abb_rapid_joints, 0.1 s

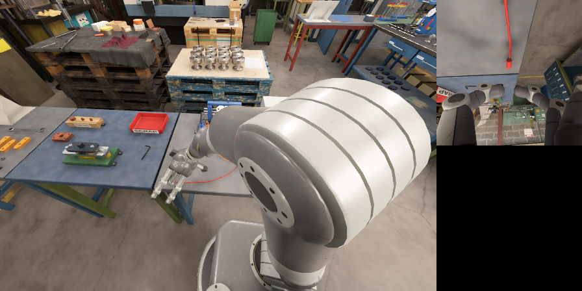R joints -85 12 -46 133 63 49 146, 312 425 80, -9 64 -77, -100 -4 9, 16, tips 0 -21 158, 30 124 157, 0 19 160, -30 125 157. Torso joints 673. Base. Camera 16 168 677, 63 9 -77, 14 -99 0
MoveAbsJ [-84.7,11.7,-45.7,133.1,63.2,49.4,146.3], vmax, fine, tool0;
g_MoveTo 16.0;
Set_thumb [0.0,-20.7,157.9];
Set_index [30.3,124.3,157.1];
Set_middle [0.0,18.6,160.1];
Set_ring [-30.3,124.8,156.7];
Set_torso [672.7];
Set_base [0.0,0.0,0.0];

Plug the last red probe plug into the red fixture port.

MoveAbsJ [-83.9,15.1,-44.0,133.8,69.6,49.7,140.9], vmax, fine, tool0;
Set_thumb [0.0,-20.6,158.0];
Set_index [30.3,123.8,157.3];
Set_middle [0.0,18.5,160.2];
Set_ring [-30.3,124.4,157.0];
